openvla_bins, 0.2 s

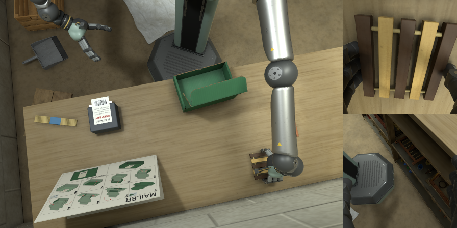R -306 -311 1115, 72 37 59, -32 93 -18, 126, tips 0 -75 145, 23 74 147, 0 74 147, -23 74 147. L 418 227 1111, 0 20 98, -16 -97 20, 107, tips 0 67 145, 23 -57 146, 0 -58 146, -23 -58 147. Base. Camera 2009, 0 -20 -98

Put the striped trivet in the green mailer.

128 128 128 128 128 128 254 128 128 128 128 128 128 128 128 128 128 128 128 128 127 124 128 128 128 186 128 128 128 128 128 128 128 128 128 128 128 128 128 128 128
